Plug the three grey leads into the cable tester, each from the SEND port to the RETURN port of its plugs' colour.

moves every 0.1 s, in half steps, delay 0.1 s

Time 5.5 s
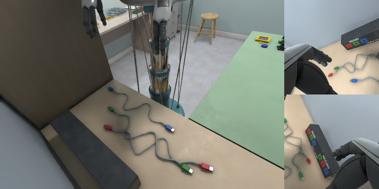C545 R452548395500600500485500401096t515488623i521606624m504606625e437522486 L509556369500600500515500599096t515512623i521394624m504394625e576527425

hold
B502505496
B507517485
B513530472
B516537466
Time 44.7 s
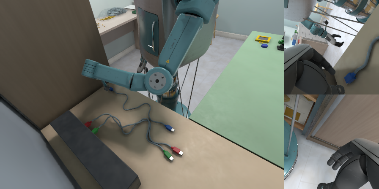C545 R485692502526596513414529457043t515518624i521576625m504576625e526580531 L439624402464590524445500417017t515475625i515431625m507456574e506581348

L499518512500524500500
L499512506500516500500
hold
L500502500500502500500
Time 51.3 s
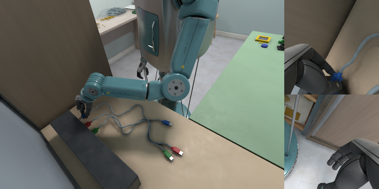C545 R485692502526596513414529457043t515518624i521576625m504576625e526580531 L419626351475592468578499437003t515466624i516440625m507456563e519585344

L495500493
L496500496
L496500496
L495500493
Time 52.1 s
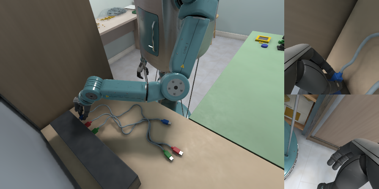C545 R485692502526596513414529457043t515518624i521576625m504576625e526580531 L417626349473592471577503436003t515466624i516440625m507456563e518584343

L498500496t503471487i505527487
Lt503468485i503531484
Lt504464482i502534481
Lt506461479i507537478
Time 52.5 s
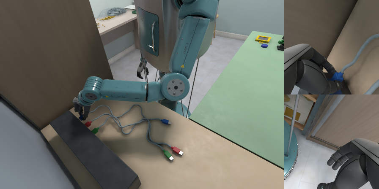C545 R485692502526596513414529457043t515518624i521576625m504576625e526580531 L417626349473592471577503436003t515465624i517440625m507455563e518584343

hold
hold
L497500494500502500500
L497500490
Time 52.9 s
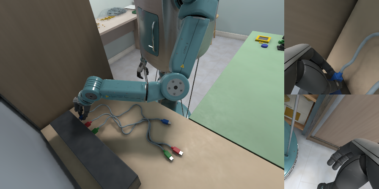C545 R485692502526596513414529457043t515518624i521576625m504576625e526580531 L417626349473592471577503436002t515465624i516440625m507455562e518584343

L496500484498502500500
L492500477498504500500
L491500471498506502500
L491500469500504502500
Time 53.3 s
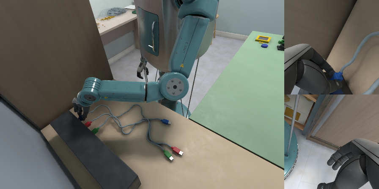C545 R485692503526596513414529457043t515518624i521576625m504576625e526580531 L416626348473592472575502434002t516465624i516440625m507455562e517583343

L489500467498502502500
L487500463496502500500
hold
L494500475
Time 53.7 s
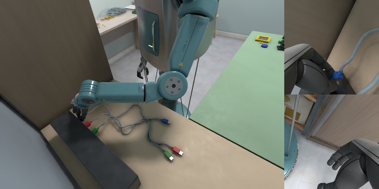C545 R486692503526596513414529457043t515518624i521576625m504576625e526580531 L415626346472592475572503430002t518463623i516439625m507455562e515582342

L496502484498492502500
L499502494498488502500
L500500500498488502500
L500500504498490502500
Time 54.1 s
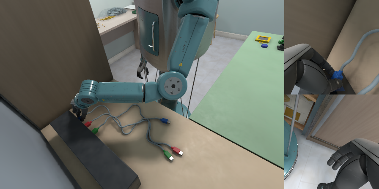C545 R485692503526596513414529457043t515518624i521576625m504576625e526580531 L415626347472592473574503432002t517464623i516439625m507455562e516582342

L500500504
hold
hold
Lt504476490i505524490
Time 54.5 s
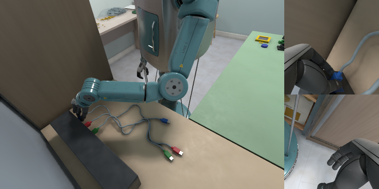C545 R485692502526596513414529457043t515518624i521576625m504576625e526580531 L416626347473592471576503435002t515464624i515439625m507455562e516583343

L500498502t501496499i501504499
Lt500501500i500499500
Lt500501500i500498500
Lt500501499i500498500
Lt500501499i500498500
Lt501508500i500493500m500501503
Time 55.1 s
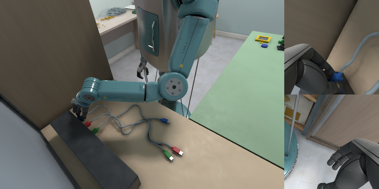C545 R485692502526596513414529457043t515518624i521576625m504576625e526580531 L416626347473592471576503436007t515468624i515437625m507455562e516583343

Lt501515500i500488500m500501504
R498492500e502492498 L500490500t500517500i500485500m500502507e500486496
R498476500e504480496 L500474500t500511500i500491500m499501507e501466494
R500462500e508466499 L500458498m499500506e501450494
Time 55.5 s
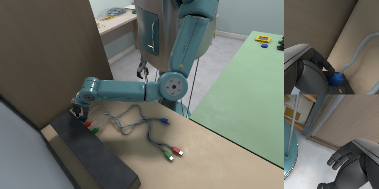C545 R485692502526596513414529457043t515518624i521576625m504576625e526579531 L415625348473592471576502436025t516481624i515425626m507456567e516582343

R500456500e508460501 L502454498m500499504e500446496
R500458500e506462501 L500460500m500500503e500448498
R502470500e502470498 L500474500e500458500
Lm500500501e500478500
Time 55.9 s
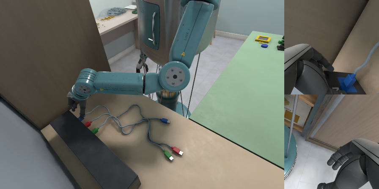C545 R485683502526596513414529457043t515518624i521576625m504576625e528571531 L415616347473592471576503436032t515486624i515421626m506456573e516571342

hold
hold
R500498500
hold
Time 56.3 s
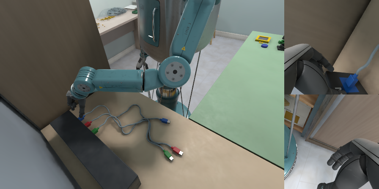C545 R485681502526596513414529457043t515518624i521576625m504576625e528570531 L416615347473592471576502436032t516486624i515421626m506456574e517569342

L500498500500498500500t500496500i500503500
L502500500500494500500t500491500i500505500
L508502501500488500500t500490500i500505500
L516502501500480500500t500496500i500505500
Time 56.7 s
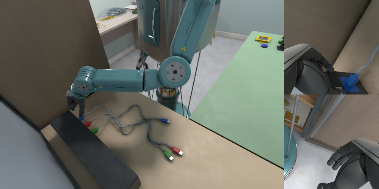C545 R485681502526596513414529457043t515518624i521576625m504576625e528570531 L416615347474592471578502437027t516482624i515424626m506456574e517569342

L524502500498474500500t500497500i500506500
L532506501498470500500t500498500i500505499
L540506502500466500500t501483496i502517495m500500497
L548506500500464500500t500499500i500503500m499500500
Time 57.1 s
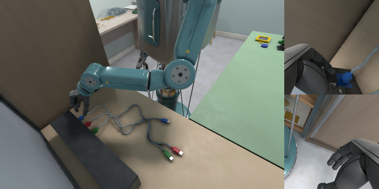C545 R485681502526596513414529457043t515518624i521576625m504576625e528570531 L421615347479592466588502452018t516476624i515430625m506456574e522573344

L554506499498466500500t500490497i501511497m500500499
L562508500498466500500t499507502i499492502m500500502
L568510498498466500500m500500501
L572512499498466500500
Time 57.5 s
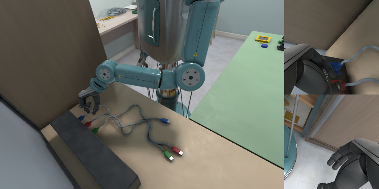C545 R485681502526596513414529457043t515518624i521576625m504576625e528570531 L433617347488592461597502476005t516468622i516440623m506457573e532579349

L574512499498466498500
L578512499500466498500
L583512498500466500500
L585512498498466500500
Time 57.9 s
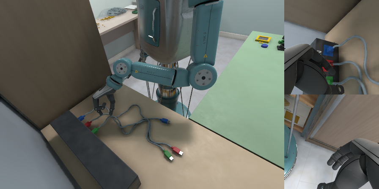C545 R485681502526596513414529457043t515518624i521576625m504576625e528570531 L452620347500591460600502505016t515475624i516431625m506457574e549584356

L585512498498466498500
L583512498498466498500
L583512498498466498500
L583512498498466498500
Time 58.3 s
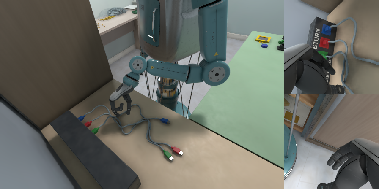C545 R485681502526596513414529457043t515518624i521576625m504576625e528570531 L468622346509591460596502526016t515475624i516431625m506457574e559585362

L580512499500466498500
L577510497500466498500e548492529
L573510497498466498500
L569510496498466498500
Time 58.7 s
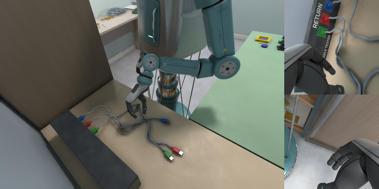C545 R485681502526596513414529457043t515518624i521576625m504576625e528569531 L486624346520591464587501550016t515475624i516431625m506457574e570584369

L564510498500466498500
L558508497500466498500
L550508499498468498500
L542506498498466498500
